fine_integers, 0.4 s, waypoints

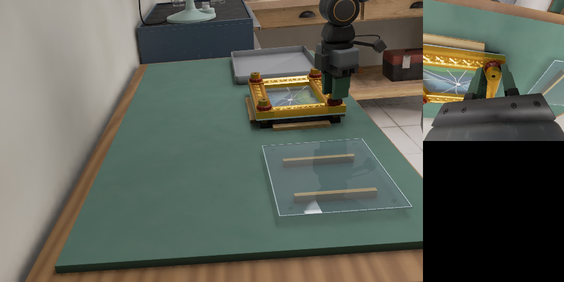R 403 133 92, 1 0 -100, -59 81 -1, 31. Base. Camera 362 1163 448, 30 -86 -42, -95 -29 -8
40281,13338,9233,-9649,29814,-48,3053,0,0,0

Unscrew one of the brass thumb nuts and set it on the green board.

40271,13356,9237,-9388,29898,-50,0,11,0,-1
